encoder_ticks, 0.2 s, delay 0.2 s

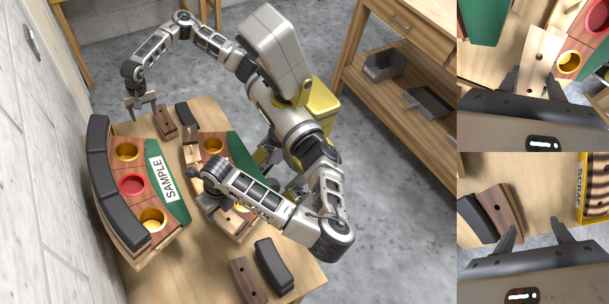R joints 119 58 -114 99 -76 88 -51, 447 -305 98, 2 0 -100, 100 -2 2, 69. L joints 125 53 -102 113 -64 97 -13, 372 213 177, 0 0 -100, -95 -31 0, 54. Torso joints 280. Base. Camera 527 608 1052, -25 -53 -81, -90 43 0
3400,2712,748,3179,1184,3046,1467,69,3472,2652,885,3334,1315,3151,1900,54,280,0,0,2048

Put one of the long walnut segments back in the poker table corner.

3427,2785,747,3314,1177,3067,1526,69,3453,2454,923,3305,1357,3082,1885,43,280,0,0,2048
